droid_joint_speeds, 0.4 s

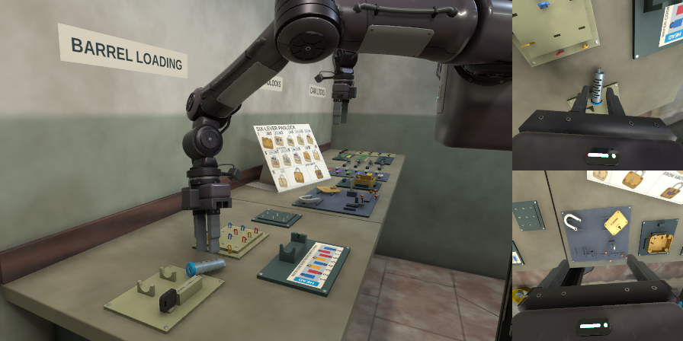R joints -18 132 24 117 -70 35 139, 417 -316 286, 0 0 -100, 0 -100 0, 110. L joints 95 31 -126 65 -78 14 11, 529 340 51, -20 21 -96, -91 34 26, 32. Torso joints 786. Base. Camera 185 856 325, 42 -89 -19, -90 -43 3

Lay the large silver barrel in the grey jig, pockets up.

[0.00, 0.00, 0.00, 0.01, 0.00, 0.00, 0.00, 0.00, -0.13, -0.09, -0.06, -0.18, 0.03, 0.03, -0.10, 0.71, 0.000, 0.000, 0.000, 0.000]
